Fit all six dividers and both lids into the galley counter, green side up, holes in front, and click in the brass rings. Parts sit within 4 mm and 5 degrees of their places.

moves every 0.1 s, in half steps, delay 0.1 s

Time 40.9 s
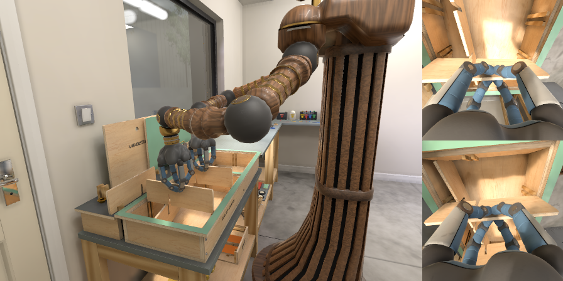C513 R489594519504600498533497406008t500486675i512496675m499514675r488504675e528514616 L467593462510599495588494547006t500514676i510505673m497488674r487497675e523517383

R500518502t493526480i463523467 L498524502
Rt493526480m517459461
Rt493526481r535476469 Li469486474m504536470r538511467
Rt493526481 L502498500
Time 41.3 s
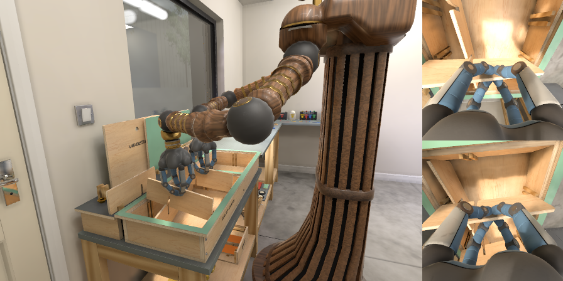C513 R489596519503600498533497406008t500487674i512496675m500514675r488504675e528515616 L467597463509599496588494547006t500514676i510505673m497488674r487497675e523517384

Rt493525481
Rt492525481
Rt493526481
Rt493526481 L500496500498500500500
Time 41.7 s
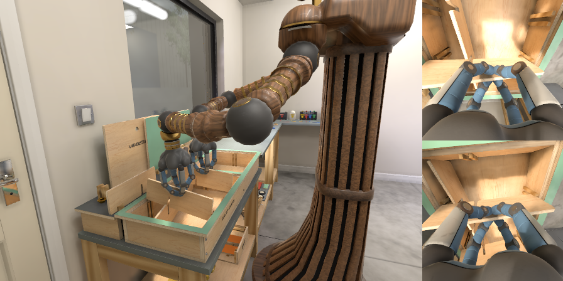C513 R489596519503600498533497406008t500487674i512496675m500514675r488504675e528515616 L467597463510599496588494547006t500514676i510505673m497488674r487497675e523517383

Rt492525481 Li468485474r538513467
R498500504t492525481 L502496500
R498488504t492525481 L502480500
R500472504t492525481e494484502 L502462500
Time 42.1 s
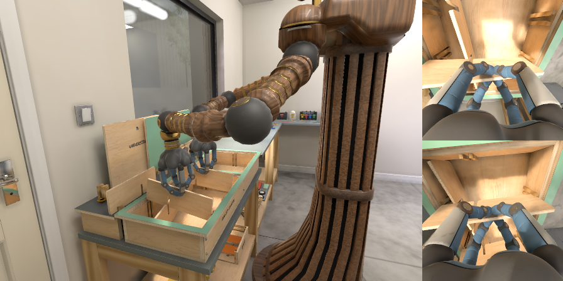C513 R489596519503600498533497405008t500486674i512496675m500514675r488504675e528515616 L467596463510599495588494547006t500514676i510505673m497488674r487497675e523517383

R502462502t492526481e492480502 L502452502
R504458500t493526481e494482502 L504452504
R506458498t492526481e494482500 L504450502
R506460498t492526481 L504454500i468484474r538513466
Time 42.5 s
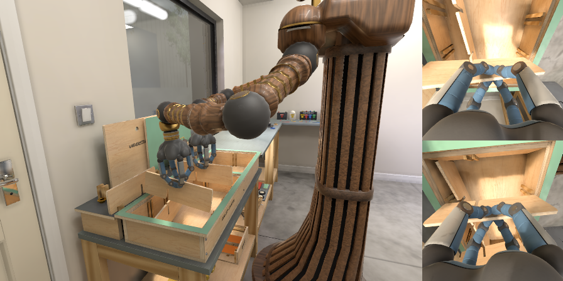C513 R489587519504600498533497405008t500486675i512496675m500514675r488504675e526510617 L466586463510599495588494547006t500514676i510505673m497488674r487497675e522512382

R504476500t492526481 L502470502
R502490502t492526481
Rt492526480
Rt492526480
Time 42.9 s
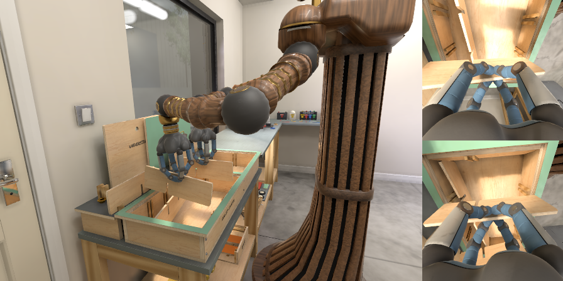C513 R490585519504600498533497406008t500486675i512496675m500514675r488503675e526509617 L466582463510599495588494547006t500514676i510505673m497488674r487497675e521511382

Rt492526480
Rt492526481
Rt492526481
Rt492526480m517459460
R502500500t492526480 L504498500
R500512502498500498500t492526480 L502510500498500492500
R498524504t492526480 L502524502496502486500i468483474m505536470r539514466
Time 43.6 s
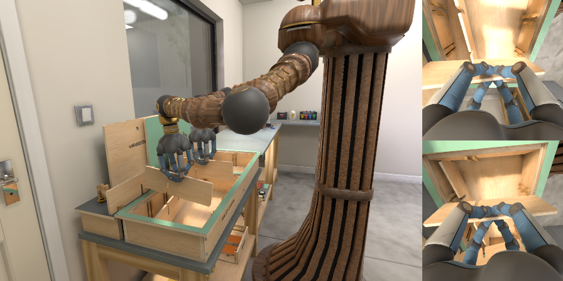C513 R489586519505600497533496406008t500486675i512496675m500514675r488503675e526510617 L467583462512599494588492547006t500514676i510505673m497488674r487497675e520511383

R498530506t492526480 L500532504494502482500
R502528504t492526480 L502532502492502482500
R504524502t492526480 L502518500494502490500
R504522500t492526480
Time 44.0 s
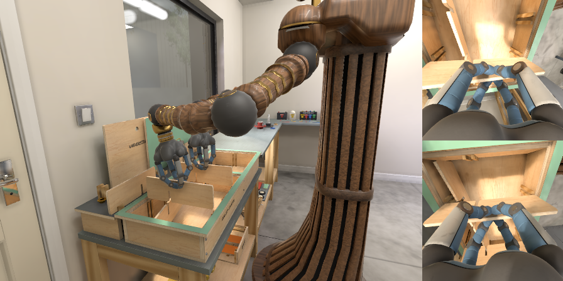C513 R489592519505600497533495406008t500486675i512496675m500514675r488503675e527514617 L467590463524597490587483546006t500514676i510505673m497488674r487497675e515513388

R504520500t492526480 L504496500500500500500
R504520500t492526480e500506494
R502514500t492526480
R500508502t492525481
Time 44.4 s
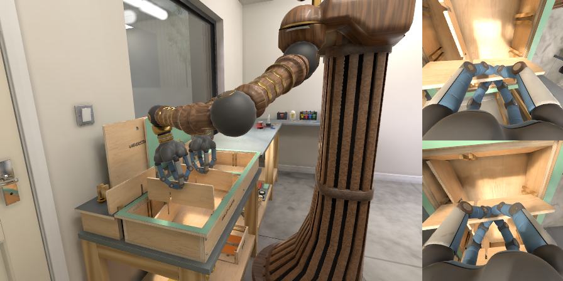C513 R489596519504600497533496406008t500487674i512496675m500514675r488504675e528515616 L467590462524597490587483546006t500514676i510505673m497488674r487497675e515513388

R498504504498500498500t492525481
R498504504t492525481 Lt499473480i468482473r539515465
Rt492525481
Rt492525481i463523466
Rt492525481
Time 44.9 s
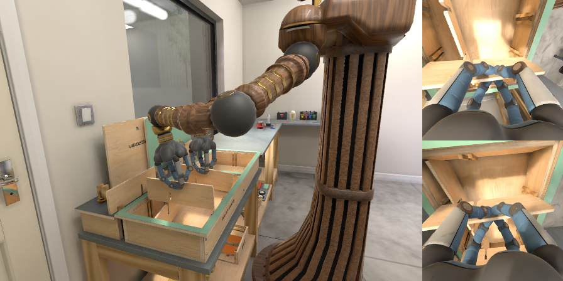C513 R489596519504600497532496405008t500487674i512496675m500514675r488504675e528515616 L467590463524597490587483546006t500514676i510505673m497488674r487497675e515513388

Rt492525481
Rt492525482
Rt492525482m516458460
Rt492525481
Rt492525481 L500498500
Rt492525481
Rt492525481
Rt492525481 Lt499473480i469481473m506536470r539516464
Rt492525481
R498492504t492525481 L502482502e494486500
R498466504t492525481 L502450502e484446492
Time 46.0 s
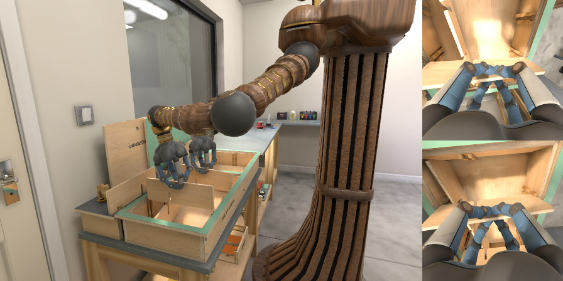C513 R489596519504600497532496405008t500486674i512496675m500514675r488504675e528514616 L467589462524597490587483546006t500514676i510505673m497488674r487497675e514512388

R500444504t492525481 L500420512500510500500e468416496
R506432506t492525481 L496402534500528500500e452418516
R514440524t492525481 L494408556500546500500e436416540
R526462556t492525481 L489432574500560500500e426416559
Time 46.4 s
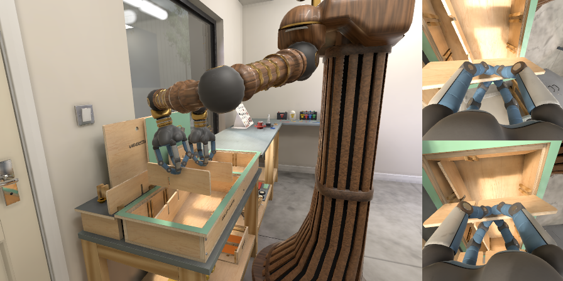C513 R490584521505600497532495406008t500486675i512496675m499514675r488504675e527509620 L465571469521597486595484528006t500514676i510505673m497488674r487497675e505494390

R533480580t492525481 L481454586500568500500e423438577
R539492592t492525481 L471462594500570500500e427460587
R541496594t492525481 L459464594500568500500e433468592
R541496594t492525481 L447464594500566500500
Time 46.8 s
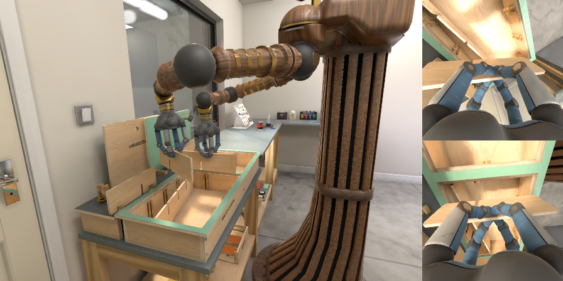C513 R496581538505600496532495406008t500486675i512496675m499514675r488504675e533508633 L459563485513597478597483483006t500514676i510505673m497488674r487497675e493484403

R541496594t492525481 L435466594500564500500t499473480i469480473
R543498596t492525481e561494578 L429468593502558502500e451478600
R543498596t492525481m516459459e563490574 L425472591502554502500e459478596
R541496596t492525481e569490573 L423472587500552502500e465480596
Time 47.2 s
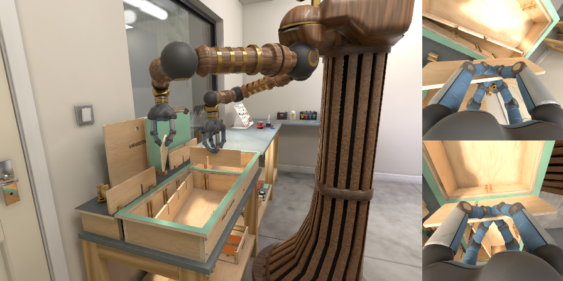C513 R504581558505600496532495406008t500486675i512496675m499514675r488504675e546508652 L444556505502597474579483441006t500514676i510504673m497488674r487497675e480478424

R539496594t492525481e572492567 L423482585500550502500e471488594
R537496588t492525481e570492559 L425498581502546502500e477498588
R530498566t492525481e554492542 L438524566502538504500e483514574
R516498532t492525481 L460554540502524504500e490532554
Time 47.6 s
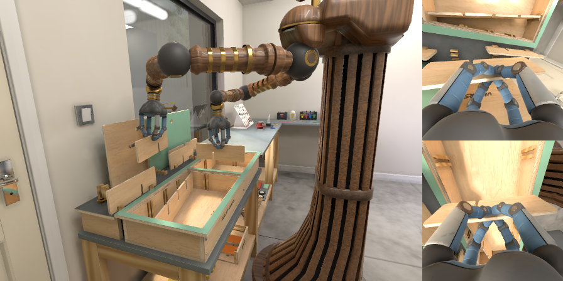C513 R513580580505600496532495406008t500486675i512496675m499514675r488504675e565506670 L425555526492597476551483415006t500514676i510504673m497488674r487497675e473476447

Rt492525481 L480576516502512504500t499473480i469479473r539517463e496548530
Rt492525481 L494586502e498552520
Rt492525481 L500588496502502502500e502564512
Rt492525481 L502578496
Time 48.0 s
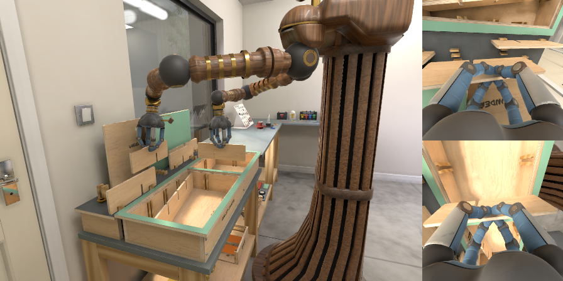C513 R513580580505600497533495406008t500486675i512496675m499514675r488504675e566506670 L422573528490597476545483412006t500514676i510504673m497488674r487497675e473486451

Rt492525481 L506560496t499473480m507536470
Rt492525481 L506528498500498502500t499473480
Rt492525481 Lt499473480
Rt492525481 Lt499473480
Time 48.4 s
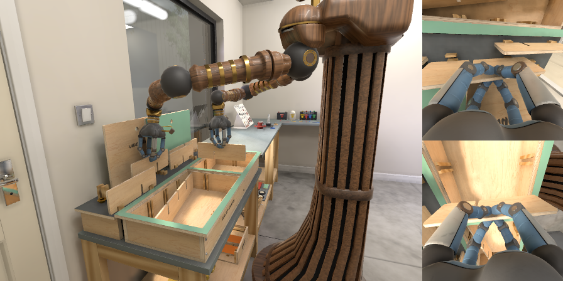C513 R513580580505600497532495406008t500486675i512496675m499514675r488504675e566506670 L422581528490597476546484413006t500514676i510504673m497488674r487497675e473491452

Rt492525481 L502498498t499473480
Rt492525481 Lt499473480r540518463
Rt492525481 Lt499473480
Rt492525481 Lt499473480
Rt492525481 Lt499473480i469478473
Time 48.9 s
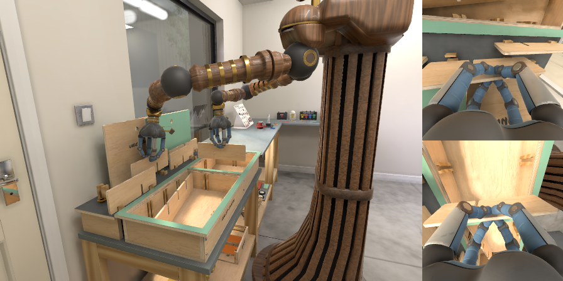C513 R513580580505600497532495406008t500486675i512496675m500514675r488503675e566506670 L422581528490597477546484413006t500514676i510504673m497488674r487497675e473492452

Rt492525482 Lt499473480
Rt492525482 Lt499473480
R502498498t492525481 L504496498t499473480
Rt492525481 Lt499473480
Rt492525481 Lt499473480
Rt492525481 Lt499473480
Rt492525481 Lt499473480
Rt492525481 L502498500t499473480
Rt492525481 L500508500500502500500t499473480m508536470
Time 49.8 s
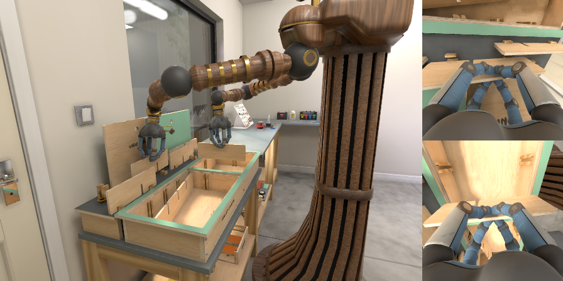C513 R513581580505600497532495406008t500486675i512496675m500513675r488503675e566506670 L422581528490597477546484413006t500514676i510504673m497488674r487497675e473492451

Rt492525481 L500520498500502498500t498473480
Rt492525481 L500524498t498473480
Rt492525481 L502520500t498473480
Rt492525481 L502518500t498473480
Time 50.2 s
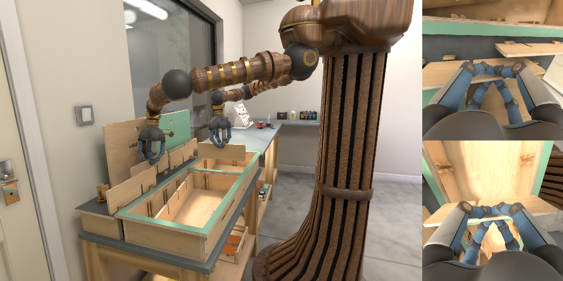C513 R513581580505600497532495406008t500486675i512496675m500513675r488503675e566506670 L422586528491597477545483412006t500514676i510504673m497488674r487497675e474495452

Rt492525481 L502516498t498473480i469477473
Rt492525481 L504510500t498473480r540519462
Rt492525481 Lt498473480
Rt492525481 L502496500t498473480
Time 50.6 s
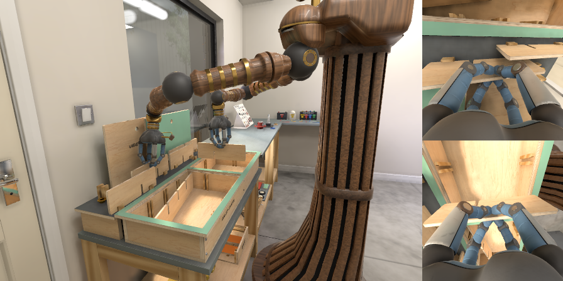C513 R513580580505600497532495406008t500486675i512496675m500513675r488503675e566506670 L422589528490597477545483412006t500514676i510504673m497488674r487497675e474496453

Rt492525481 Lt498473480
Rt492525481m516458459 Lt498473480
Rt492525481 Lt498473480
Rt492525481 Lt498473480
Rt492525481 Lt498473480
Rt492525481 L504498500t498473480
Rt492525481 L502506500t498473480
Rt492525481 L502514500t499478485i474480479m504530477r535516470
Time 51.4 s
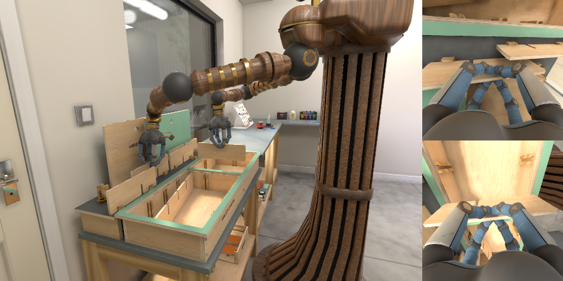C513 R513580580505600497532495406008t500486675i512496675m500513675r488503675e566506670 L422590528490597477545483412006t500514676i510504673m497488674r487497675e474497453

Rt492525481 L502510500t500491495i489495493m503513493r514504491
Rt492525481 L502502500t500501500i501500500m500500501r500500501
Rt492525481 Lt500501500m500499500r499500500
Rt492525481 Lt500501499i502499500m500499499r499500499
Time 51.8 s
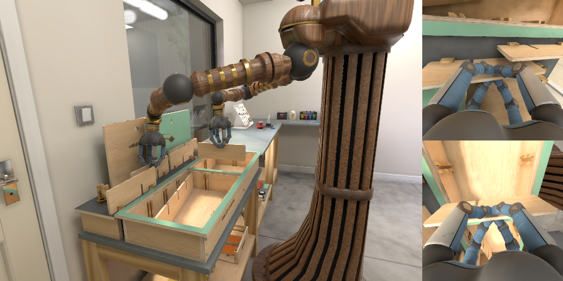C513 R513580580505600497532495406008t500486675i512496675m500513675r488503675e566506670 L422591528490597477545483412011t500516677i512505674m496485676r484496677e474498453

Rt492525481 L502500498t500501499m500499498r499501498
Rt492525481 Lt500505500i506499501m501496500r496501500
Rt492525482i463524467 Lt500508501i511497503m502493502r492503502
Rt492525482 Lt500509502i514495505m503492503r490503503
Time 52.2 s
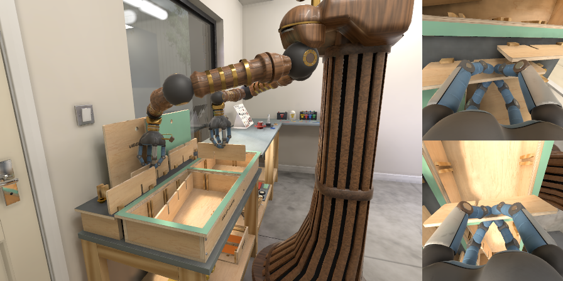C513 R513581580505600497532495406008t500486675i512496675m500513675r488503675e566506670 L422591527490597477545483412020t500521677i518504675m497482676r480498676e474498453

Rt492525481 Lt500505502i509496504m502493503r493502503
Rt492525481 Lt500502501i504498502m502495502r497501501
Rt492525481
Rt492525481
Rt492525481 Lm500499500
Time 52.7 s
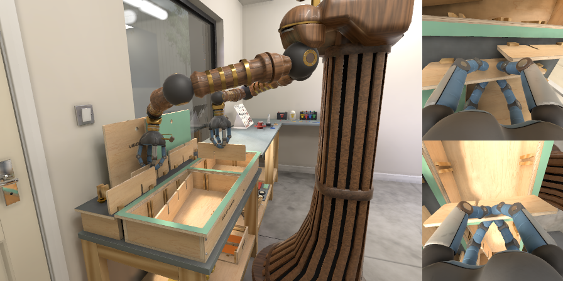C513 R513581580505600497532495406008t500486675i512496675m500513675r488503675e566506670 L422591527490597477545483412033t500526679i526500678m500474679r474500678e474498453

Rt492525481
Rt492525481 L502494500m500499500
Rt492525481 L502468500e496480504
Rt492525482 L504436498t500498500i499500500m500502500r501500500e494462496
Rt492525482 L518420482504500500500t500497499i495500498m500505498r505500498
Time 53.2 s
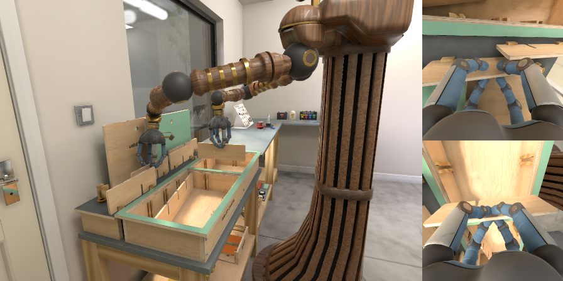C513 R513581580505600497532495406008t500486675i512496675m500513675r488503675e566506670 L422585528490597477545484412033t500526679i526500678m500474679r474500678e474493452

Rt492525481 L538424460508496498500t500486493i479500489m500522489r521500489
Rt492525481 L556466438512494494500t500499500i499500500m500501500r501500500
Rt492525481 L571514423514492492500t500490495i486500493m500514493r513500493e533522396
Rt492525482 L577544417514490492500t500507504i510500506m500490506r490500506e545536388
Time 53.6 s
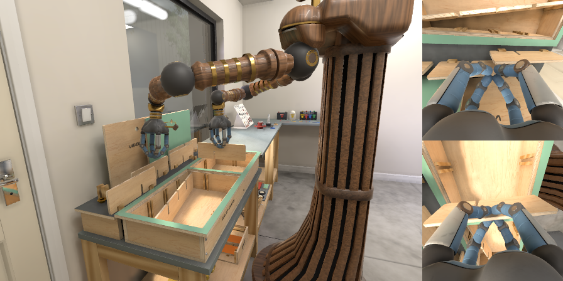C513 R513580580505600496533495406008t500486675i512496675m500513675r488503675e566506670 L433577516493599484548490413015t500519676i516500674m500484675r484500674e478492432

Rt492525482 L577550419516490492500t500505503e553544392
Rt492525482 L577550421516492492500e563548394
Rt492525481 L577550423514492492500e569550402
Rt492525481 L562560436512494494500e561546426
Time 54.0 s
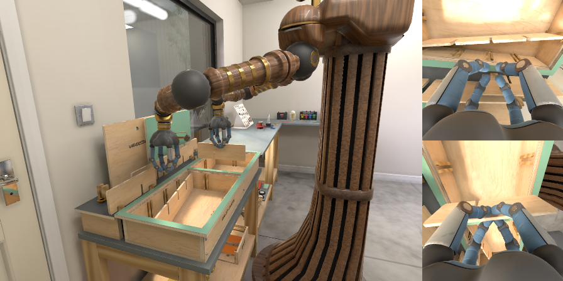C513 R513580580505600497532495406008t500486675i512496675m500513675r488503675e566506670 L449589499498600496553497415027t500523679i523500679m500477679r477500678e493501408

Rt492525481 L544570456508496496500
Rt492525482 L526570476504496498500
Rt492525482 L512562492502498498500
Rt492525481 L504538498
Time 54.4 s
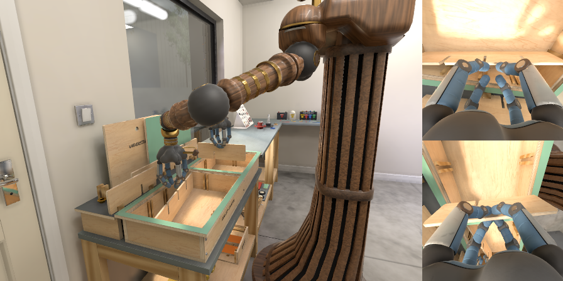C513 R513580580505600497532495406008t500486675i512496675m500513675r488503675e566506670 L456602493500600500555500417027t500524679i523500679m500477679r476500679e500508401

Rt492525481 L502512500
Rt492525481
Rt492525482
Rt492525482
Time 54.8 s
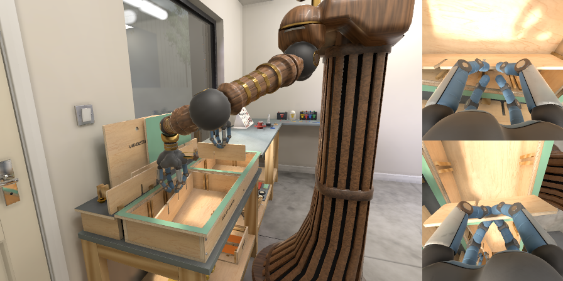C513 R513580580505600497533495406008t500486675i512496675m500513675r488503675e566506670 L456605493500600500555500417027t500524679i524500679m500477679r476500679e501511401

Rt492525482
Rt492525481 L502498502
Rt492525481
Rt492525482
Rt492525482
Rt492525482 L504506500
Rt492525481 L506524502
Rt492525481 L506538504
